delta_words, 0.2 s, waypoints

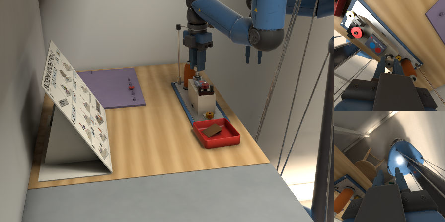R 318 568 1736, 0 100 0, 98 0 -19, 33. L 92 528 1558, 0 100 -1, -67 0 74, 24. Base. Camera 1480, -1 41 91, 100 3 0

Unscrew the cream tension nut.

R right 0 L right 1 down 1 ccw 17 open 15 B500500500
